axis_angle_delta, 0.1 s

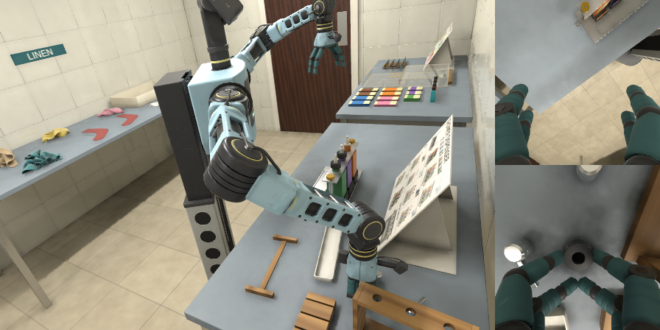R 329 -475 18, 0 0 -100, -46 -89 0, 28, tips 18 -21 130, 19 23 131, -19 8 126, -19 -7 126. L 438 286 402, 0 0 -100, -93 -36 0, 112, tips 19 66 131, 19 -67 131, -19 -66 131, -19 66 131. Base. Camera 153 -1004 686, -7 89 -46, 99 -1 -17

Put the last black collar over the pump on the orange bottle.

right position: 0.0 0.1 0.6; rotation: 0.06 0.12 0.99 0.5; gripper: 1.3; thumb: 0.0 0.6 -0.1; index: 0.0 -1.1 -0.3; middle: 0.0 0.5 0.2; ring: 0.0 -0.5 0.2
left position: 0.0 0.0 0.0; gripper: 11.1; thumb: 0.0 0.0 0.0; index: 0.0 0.0 0.0; middle: 0.0 0.0 0.0; ring: 0.0 -0.1 0.0
base: 0.0 0.0 0.0
